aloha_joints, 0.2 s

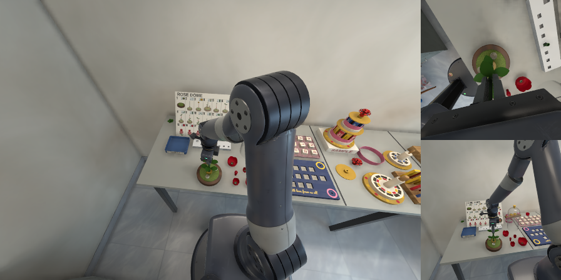R joints -31 34 100 1 45 -51, 402 206 150, 0 1 -100, 99 -15 -1, 13. Torso joints 538. Base. Head 6 50. Camera 17 162 779, 63 6 -77, 10 -100 0
[-0.536, 0.596, 1.752, 0.013, 0.792, -0.892, 0.11, 0.538, 0.000, 0.000, 0.000, 0.099, 0.878]

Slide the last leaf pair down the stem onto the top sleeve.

[-0.537, 0.601, 1.753, 0.012, 0.784, -0.890, 0.10, 0.538, 0.000, 0.000, 0.000, 0.100, 0.878]
